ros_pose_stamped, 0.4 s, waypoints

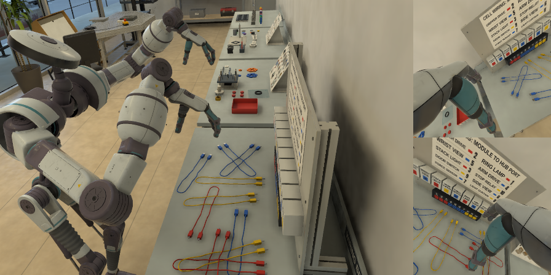R 664 -75 1254, 0 0 -100, 100 0 0, 119, tips 21 -13 152, 30 130 154, 6 130 155. L 540 550 1309, 0 0 -100, -100 0 0, 119, tips 21 14 152, 30 -130 154, 6 -130 154. Base. Camera 928 -1088 1830, -19 84 -50, 98 19 -6
right_pose: {position: {x: 0.6639, y: -0.0751, z: 1.2544}, orientation: {x: -0.707, y: -0.707, z: 0.002, w: 0.001}}
right_gripper: {position: 0.1190}
right_thumb: {thumb_x: 0.0213, thumb_y: -0.0135, thumb_z: 0.1519}
right_index: {index_x: 0.0300, index_y: 0.1296, index_z: 0.1536}
right_middle: {middle_x: 0.0057, middle_y: 0.1303, middle_z: 0.1545}
left_pose: {position: {x: 0.5400, y: 0.5498, z: 1.3091}, orientation: {x: 0.707, y: -0.707, z: 0.002, w: 0.000}}
left_gripper: {position: 0.1190}
left_thumb: {thumb_x: 0.0214, thumb_y: 0.0135, thumb_z: 0.1519}
left_index: {index_x: 0.0299, index_y: -0.1296, index_z: 0.1536}
left_middle: {middle_x: 0.0057, middle_y: -0.1301, middle_z: 0.1545}
base: {forward: 0.0000, left: 0.0000, turn_left: 0.000}

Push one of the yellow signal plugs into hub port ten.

right_pose: {position: {x: 0.6626, y: -0.0761, z: 1.2552}, orientation: {x: -0.707, y: -0.707, z: 0.001, w: 0.001}}
left_pose: {position: {x: 0.5386, y: 0.5488, z: 1.3102}, orientation: {x: 0.707, y: -0.707, z: 0.002, w: 0.000}}
base: {forward: 0.0281, left: 0.0414, turn_left: 0.041}
